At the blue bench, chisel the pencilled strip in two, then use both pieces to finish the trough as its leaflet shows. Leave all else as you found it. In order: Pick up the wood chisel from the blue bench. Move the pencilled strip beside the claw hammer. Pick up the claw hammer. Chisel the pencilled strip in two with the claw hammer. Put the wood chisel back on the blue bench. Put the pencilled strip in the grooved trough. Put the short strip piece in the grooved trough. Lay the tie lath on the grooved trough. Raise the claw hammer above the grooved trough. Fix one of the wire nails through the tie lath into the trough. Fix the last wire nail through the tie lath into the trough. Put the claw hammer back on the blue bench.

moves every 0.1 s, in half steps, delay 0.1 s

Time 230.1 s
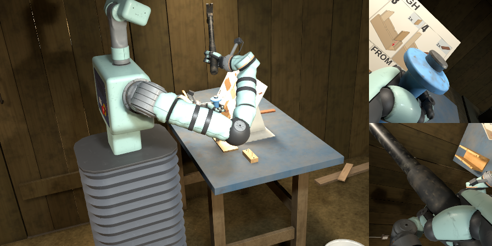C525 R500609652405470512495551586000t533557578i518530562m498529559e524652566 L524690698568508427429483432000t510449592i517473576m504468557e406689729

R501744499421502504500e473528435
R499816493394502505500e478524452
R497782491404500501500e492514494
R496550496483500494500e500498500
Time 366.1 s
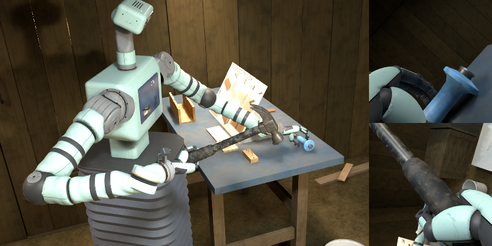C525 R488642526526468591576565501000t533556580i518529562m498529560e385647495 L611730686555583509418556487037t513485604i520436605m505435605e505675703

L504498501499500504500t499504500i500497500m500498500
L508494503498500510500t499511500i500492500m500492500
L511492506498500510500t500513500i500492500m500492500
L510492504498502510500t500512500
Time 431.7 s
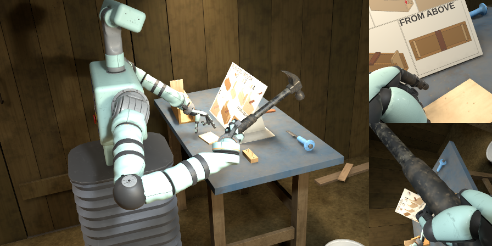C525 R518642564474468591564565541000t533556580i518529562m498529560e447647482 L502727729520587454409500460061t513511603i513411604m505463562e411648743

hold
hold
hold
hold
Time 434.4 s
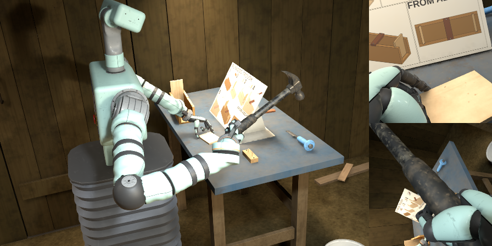C525 R518642563474468591564565541000t533556580i518529562m498529560e447647482 L502734729526584452412500452048t514501604i513419606m505463562e410655740

Lt499479500i500521501m500500497
hold
Lm500500497
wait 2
L500490492510502507500m500500498
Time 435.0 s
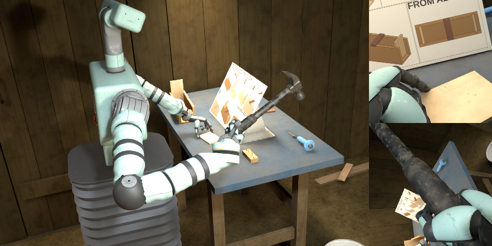C525 R518642563474468591564565541000t533556580i518529562m498529560e447647482 L502734729527584452412500452046t514500605i513420606m505463556e410655740

L502478490522502514500
L500468497529498516500
L503466494531498515500m500499498
L504468490529500516500
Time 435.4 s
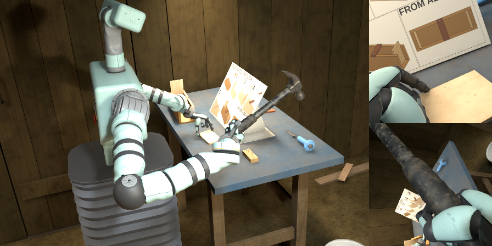C525 R518642564474468591564565541000t533556580i518529562m498529560e447647482 L502730728517593467412499452046t512500605i512420606m505463554e405661736

L504470487529500516500
L507470487529500516500
L506472486528500517500
L506474483528500517500
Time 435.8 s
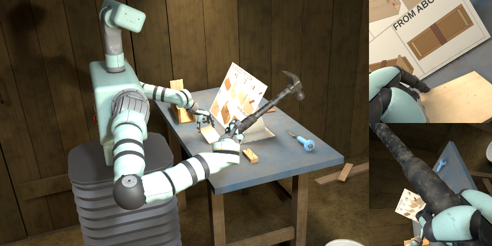C525 R518642564474468591564565541000t533556580i518529562m498529560e447647482 L504724726506599489413500451046t512500605i512420606m505462553e408664735

L507476485528500515500
L507478482527502516500
L507478482528500517500
L509480480528500517500
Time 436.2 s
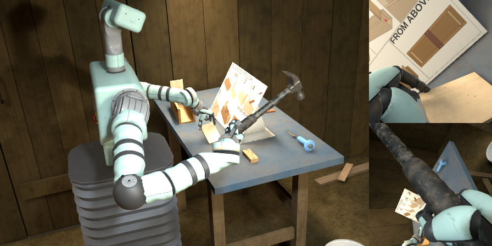C525 R518642563474468591564565541000t533556580i518529562m498529560e447647482 L505719723494599510413499452046t512500605i512420606m505462553e416667734

L510482479528500517500
L510484479529500516500
L510486479529500516500t502480500
L509486478528500517500
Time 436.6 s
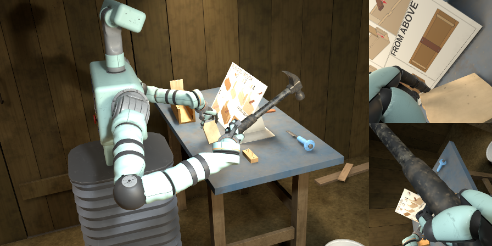C525 R518642563474468591564565541000t533556580i518529562m498529560e447647482 L507716719482593531413500451046t512500605i512420606m505462553e426672729

L510488476528500517500
L512490478529500516500
L512490478529500516500
L510492476528500517500
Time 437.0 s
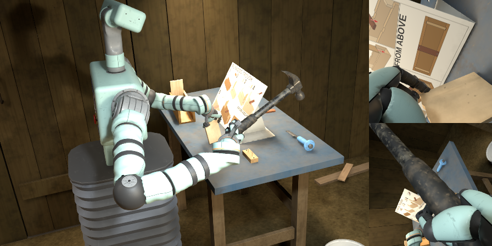C525 R518642563474468591564565541000t533556580i518529562m498529560e447647482 L510713714471581551413499451046t514500605i512420606m505462553e437678720

L510496476527500516500
L512496478528502515500
L512494478528502515500e536508460
L509480480524500513500e532506464
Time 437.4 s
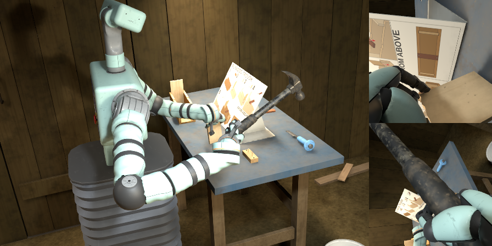C525 R518642563474468591564565541000t533556580i518529562m498529560e447647482 L513712709462564566413499451046t514500605i512420606m505462553e445682710

L503464486517500509500
L496444501510502504500
L484432521504504501500e483510497
L468444548500508500500e457508519
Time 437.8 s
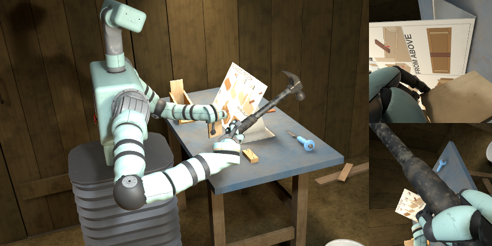C525 R518642563474468591564565541000t533556580i518529562m498529560e447647482 L513702708459554574412499452046t514500605i512420606m505462553e449684704

L454462570500510500500e441494551
L449470580500512500500
L451472581500514500500
L449474580500512500500
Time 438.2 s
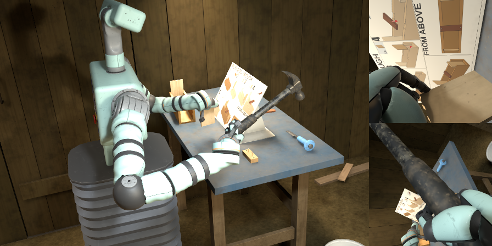C525 R518642563474468591564565541000t533556580i518529562m498529560e447647482 L505694723466555576408499460046t514500605i512420606m505462553e437682714

L448474578500512500500t499480500e428428584
L449472580500512500500e427410582
L448472581500512500500
L448474581500512500500
